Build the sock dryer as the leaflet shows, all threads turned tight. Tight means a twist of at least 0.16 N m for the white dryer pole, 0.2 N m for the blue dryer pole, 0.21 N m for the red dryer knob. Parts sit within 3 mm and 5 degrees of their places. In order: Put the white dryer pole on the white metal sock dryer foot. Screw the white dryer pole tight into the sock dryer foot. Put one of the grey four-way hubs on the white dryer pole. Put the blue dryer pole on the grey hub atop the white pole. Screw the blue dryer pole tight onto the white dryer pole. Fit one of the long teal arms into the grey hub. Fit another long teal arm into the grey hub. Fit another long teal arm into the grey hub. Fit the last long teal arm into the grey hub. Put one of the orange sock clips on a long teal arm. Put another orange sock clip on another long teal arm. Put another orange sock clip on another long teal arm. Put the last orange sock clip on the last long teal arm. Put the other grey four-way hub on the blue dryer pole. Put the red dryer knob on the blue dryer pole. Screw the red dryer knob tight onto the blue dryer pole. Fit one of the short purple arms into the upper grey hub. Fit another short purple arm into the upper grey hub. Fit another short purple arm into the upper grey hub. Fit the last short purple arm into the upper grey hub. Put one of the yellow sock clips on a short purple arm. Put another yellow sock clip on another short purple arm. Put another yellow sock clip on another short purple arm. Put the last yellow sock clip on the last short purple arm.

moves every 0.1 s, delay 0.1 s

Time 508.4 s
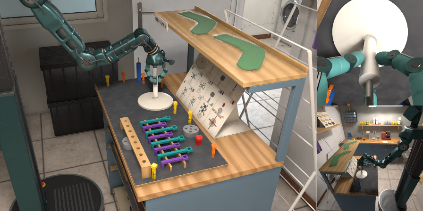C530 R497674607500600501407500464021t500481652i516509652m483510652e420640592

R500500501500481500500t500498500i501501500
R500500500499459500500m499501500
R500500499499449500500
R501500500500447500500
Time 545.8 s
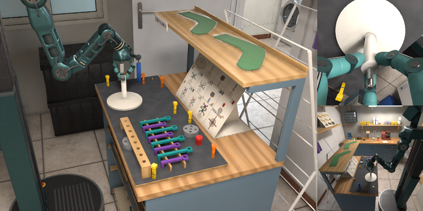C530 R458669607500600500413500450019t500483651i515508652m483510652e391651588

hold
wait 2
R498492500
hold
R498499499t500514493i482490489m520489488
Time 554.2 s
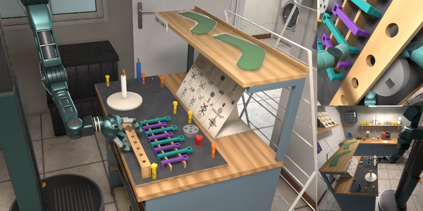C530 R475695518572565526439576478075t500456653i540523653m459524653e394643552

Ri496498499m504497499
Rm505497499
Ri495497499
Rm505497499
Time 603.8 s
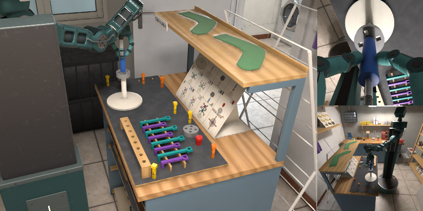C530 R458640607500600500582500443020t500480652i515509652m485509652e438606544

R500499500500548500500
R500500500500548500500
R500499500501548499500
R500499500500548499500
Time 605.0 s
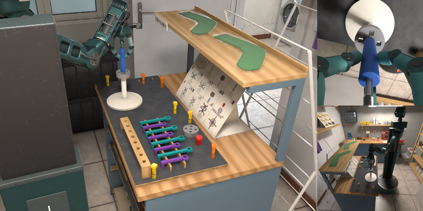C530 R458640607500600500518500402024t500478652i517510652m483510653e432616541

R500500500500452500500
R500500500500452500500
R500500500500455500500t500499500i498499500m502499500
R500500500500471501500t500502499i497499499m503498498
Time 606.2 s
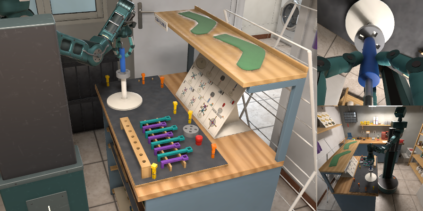C530 R458640607500600500526500403020t500480652i515509652m485509652e432616541

R500499500500544500500
R500499500500528500500
hold
hold
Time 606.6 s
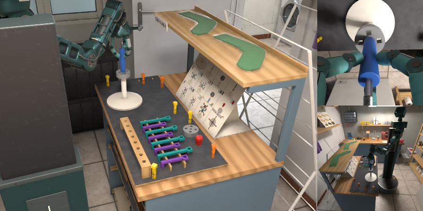C530 R458640607500600500475500403020t500480651i515509652m485509652e428619541

hold
R500499500500501500500t500503499i495497498m505497498
R500499500500498500500t500501500i500500501m501500500
R501500500500481500500t500499500i501500500m499500500
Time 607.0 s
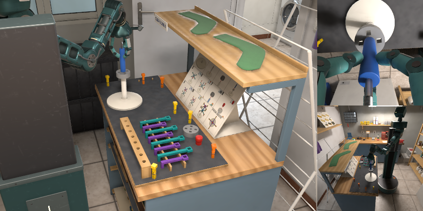C530 R458640607500600500475500403021t500480652i516509652m484509652e428618541

R501500500500463500500
R501500500500454500500i500500499
R500500500500453500500
R500500500501452500500
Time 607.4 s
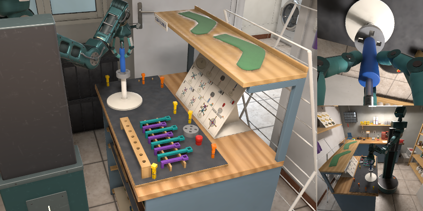C530 R458640607500600500527500404024t500479652i517510652m483510652e433614541

R500500500501452500500
R500500500500452500500
R500500500500456500500t500498501i499499501
R500499500500471501500t500501500i497498499m503498499
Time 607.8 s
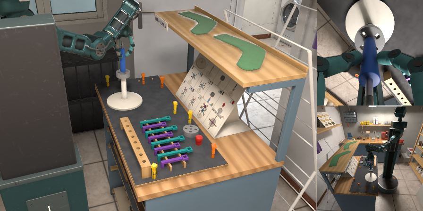C530 R458640607500600500577500437024t500479652i517510652m483510652e437606544

R500499500500491501500t500505498i493496497m507496497
R500500500500517500500t500509497i490494495m511494495
R500500500500537499500t500505498i494496497m506496497
R499500500500547500500
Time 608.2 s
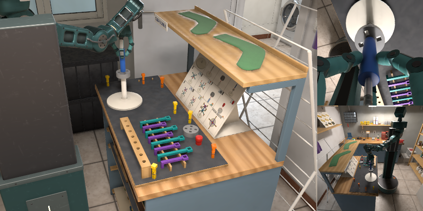C530 R458640607500600500582501443020t500480652i515509652m485509652e438606544

R499500500500548500500
R500500500500548500500t500505498i493496496m507496496
R500500500500548500500t500506498i492495496m508495496
R500500500500548500500t500506497i491495495m510495495
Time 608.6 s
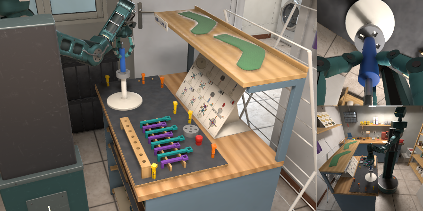C530 R458640607500600500535500406021t500480652i516509652m485509652e434614541

R500499501500545500500t500505498i494496497m507496497
R500499501500529499500t500502499i498499499m502499499
R500499501500509499500t500499500i501500500m499500500
R501500500500483500500
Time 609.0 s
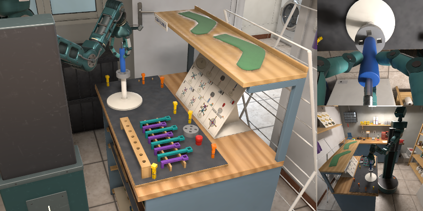C530 R458640607500600501476501403021t500480652i516509652m484509652e428619541

R501500500500463500500t500499500
R501500500500454500500
R500500500500452500500
R500500500500452500500t500501500
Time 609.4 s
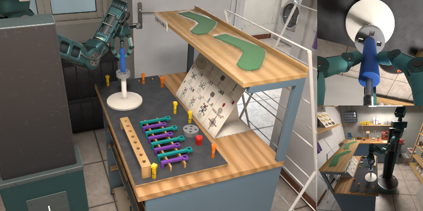C530 R458640607500600500526500404024t500478652i517510652m483510652e433614541

R500500500500452500500
R500500500500452500500
R500500500501455501500t500499500i501500500
R500500500501471501500t500502499i496498498m504498498
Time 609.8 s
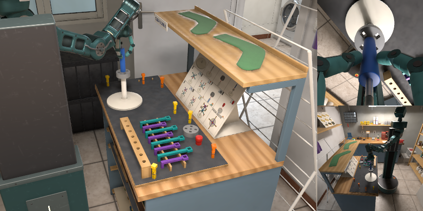C530 R458640607500600500577500437023t500479652i517510652m483510652e437606544

R500499500500491500500t500506498i492495496m508495496
R500499500499517500500t500508497i489494495m510494495
R500500500500537500500
R500499499500547500500i491495496
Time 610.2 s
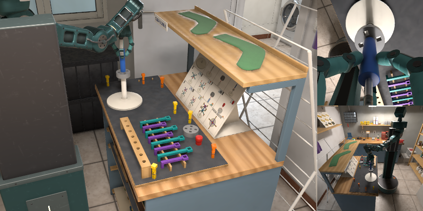C530 R458640607499600500586501450020t500480651i516509651m485509651e439602545

R499499500500548500500
R500500500500548500500
R500499500500548500500
R500499500500548500500
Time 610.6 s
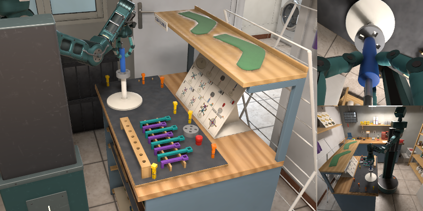C530 R458640607499600501526501404020t500480651i515509651m485509651e432616541

R500499501500545499500t500505498i494496497m507496497
R500499501500529499500t500502499i498499499m502499499
R500499500500509500500t500499500i501500500m499500500
R501500500500483500500
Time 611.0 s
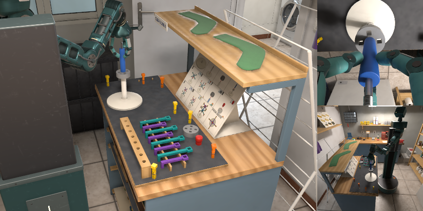C530 R458640607500600501476501403021t500480651i516509652m484509652e428619541

R501500500499463500500
R500500500500453500500
R500500499500451500500
R500500499500452500500
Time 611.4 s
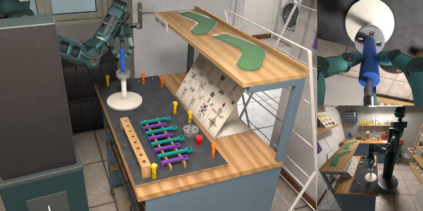C530 R458640607500600500527500404023t500479652i517510652m483510652e433614541

R500500500500453500500
R500500500500452501500
R500500500500455501500t500498501i501501501m501500501
R500499500501471501500t500500501i499499500m501500500
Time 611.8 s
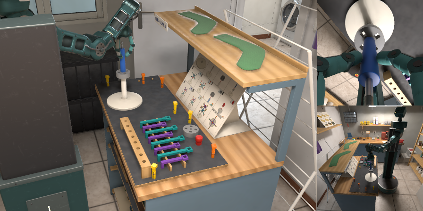C530 R458640607500600500583500444024t500478652i517510652m483510652e439603545

R500500500501492500500t500504499i495497498m505497498
R500500500500518500500t500508497i490494495m509495495
R500500500499537500500t500506497i492495496m507496496
R500500500500546500500
